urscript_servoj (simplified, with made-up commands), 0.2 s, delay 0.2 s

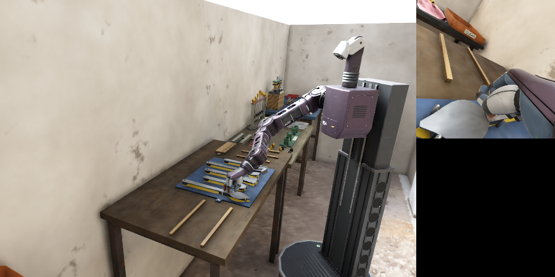R joints 58 11 -86 73 6 -47 80, 602 82 853, 29 19 -94, 93 19 32, 0, tips 29 54 86, 17 36 53, 4 34 53, -8 32 49, -19 32 46. Torso joints 704. Base. Camera 922 1104 1462, -19 -93 -32, -98 20 1
servoj([1.0068, 0.1975, -1.4995, 1.2711, 0.1124, -0.8190, 1.4040])
rq_move(255)
set_thumb([0.029, 0.054, 0.086])
set_index([0.017, 0.036, 0.053])
set_middle([0.004, 0.034, 0.053])
set_ring([-0.008, 0.032, 0.049])
set_little([-0.019, 0.032, 0.046])
set_torso([0.704])
set_base([0.000, 0.000, 0.0000])

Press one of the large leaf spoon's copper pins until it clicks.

servoj([1.0386, 0.2283, -1.4804, 1.3231, 0.1833, -0.8463, 1.3661])
set_thumb([0.029, 0.055, 0.086])
set_middle([0.004, 0.033, 0.056])
set_ring([-0.009, 0.032, 0.049])
set_little([-0.018, 0.031, 0.046])
set_base([0.000, 0.000, 0.0002])
